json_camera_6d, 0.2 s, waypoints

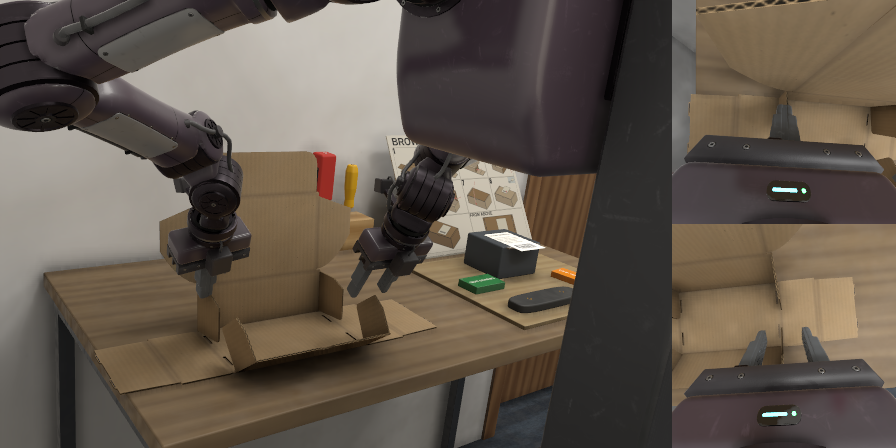R 54 101 1090, -35 69 63, 83 -7 55, 50. L -204 99 1038, -21 72 66, 84 -21 50, 0. Base. Camera 487, 10 -96 -27
{"right": {"position": [0.054, 0.101, 1.090], "rotation": [-0.424, -0.719, 0.551, 0.834, -0.072, 0.547], "gripper": 0.050}, "left": {"position": [-0.204, 0.099, 1.038], "rotation": [-0.501, -0.658, 0.562, 0.840, -0.212, 0.499], "gripper": 0.000}, "base": [0.000, 0.000, 0.000]}

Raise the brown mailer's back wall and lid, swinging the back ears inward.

{"right": {"position": [0.051, 0.146, 1.103], "rotation": [-0.423, -0.719, 0.551, 0.834, -0.071, 0.548], "gripper": 0.050}, "left": {"position": [-0.203, 0.109, 1.034], "rotation": [-0.500, -0.654, 0.568, 0.839, -0.205, 0.503], "gripper": 0.000}, "base": [0.000, 0.000, 0.000]}
